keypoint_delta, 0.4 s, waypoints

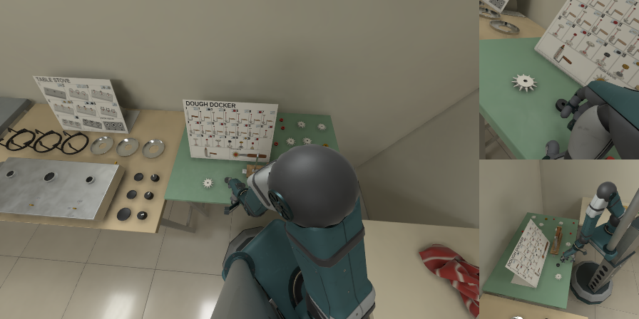R -43 732 210, -29 95 -6, -20 0 98, 25, tips 16 19 107, 17 74 107, 6 44 74. Base. Head 50 62. Camera 763, 0 88 47, 100 0 0

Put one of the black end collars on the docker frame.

R502501564495500502501500512t500500499i500500500m500500499
